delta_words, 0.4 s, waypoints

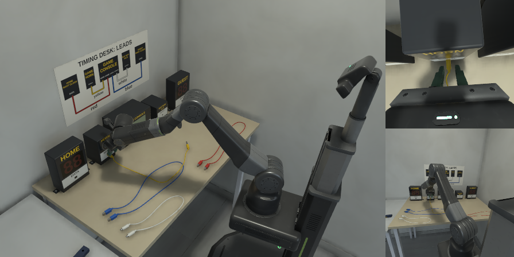R -339 1059 1214, -35 90 24, 56 0 83, 26. Base. Camera 1131, 3 60 80, 100 -4 0

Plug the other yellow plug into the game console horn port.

R right 77 up 32 away 19 cw 9 open 4 B500500500
